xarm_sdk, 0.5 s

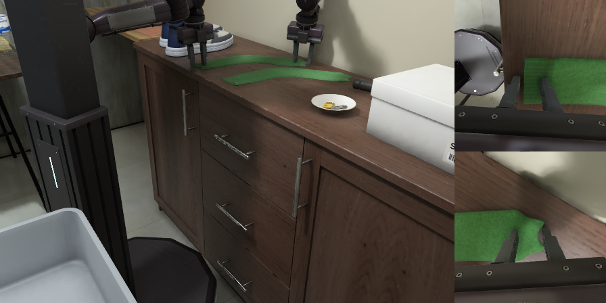R 665 -214 877, 18 9 -98, 22 -97 -5, 37. L 440 57 877, 6 -3 -100, 92 -39 6, 31. Base. Camera -581 -764 1256, 72 50 -48, 57 -82 0
right.set_servo_cartesian([664.7, -213.9, 877.4, -176.9, -11.1, 12.4])
right.set_gripper_position(287)
left.set_servo_cartesian([439.5, 56.9, 876.5, 176.4, 0.1, 66.9])
left.set_gripper_position(240)
base.move(0.0, 0.0, 0.0)

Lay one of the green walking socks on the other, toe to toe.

right.set_servo_cartesian([662.0, -208.9, 870.9, -177.2, -10.8, 12.5])
right.set_gripper_position(109)
left.set_servo_cartesian([441.9, 55.7, 870.2, 176.6, -0.3, 66.9])
left.set_gripper_position(107)
base.move(0.0, 0.2, 0.0)
